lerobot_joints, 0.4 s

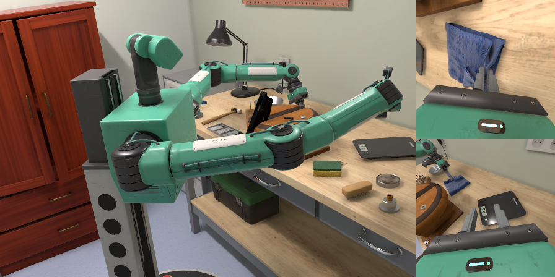R joints 94 -3 -82 40 -47 57 -56, 763 208 1031, 4 86 -50, 100 -5 0, 40. L joints -42 94 36 75 124 -75 14, 525 660 853, 26 -42 -87, -45 74 -50, 6. Torso joints 494. Camera 521 -1220 1536, -22 90 -38, 98 19 -11
{"right_j1.pos": 94.2, "right_j2.pos": -3.1, "right_j3.pos": -81.8, "right_j4.pos": 39.5, "right_j5.pos": -47.2, "right_j6.pos": 57.4, "right_j7.pos": -55.8, "right_grip.pos": 36, "left_j1.pos": -42.4, "left_j2.pos": 94.3, "left_j3.pos": 35.5, "left_j4.pos": 75.4, "left_j5.pos": 123.9, "left_j6.pos": -74.8, "left_j7.pos": 13.5, "left_grip.pos": 6, "t1.pos": 494.5}

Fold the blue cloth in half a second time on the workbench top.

{"right_j1.pos": 94.2, "right_j2.pos": -3.1, "right_j3.pos": -81.9, "right_j4.pos": 39.6, "right_j5.pos": -47.2, "right_j6.pos": 57.3, "right_j7.pos": -55.8, "right_grip.pos": 36, "left_j1.pos": -41.9, "left_j2.pos": 93.9, "left_j3.pos": 35.6, "left_j4.pos": 75.0, "left_j5.pos": 123.5, "left_j6.pos": -75.6, "left_j7.pos": 13.3, "left_grip.pos": 13, "t1.pos": 494.4}
